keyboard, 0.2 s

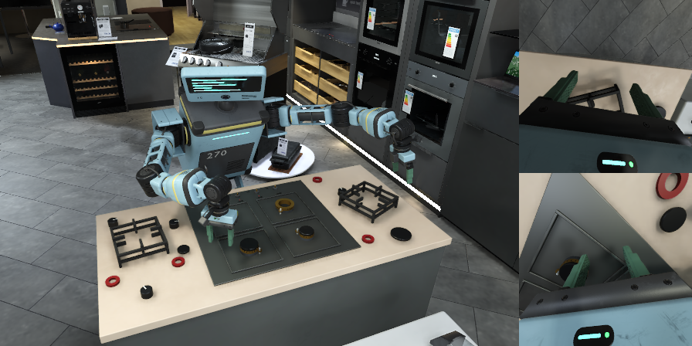R -135 875 1086, 0 100 0, -96 0 28, 61. L 586 815 1434, 19 98 4, 24 0 -97, 95. Base. Camera 1812, 0 49 87, 100 0 0

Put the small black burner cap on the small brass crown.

B 9 28 -6.5
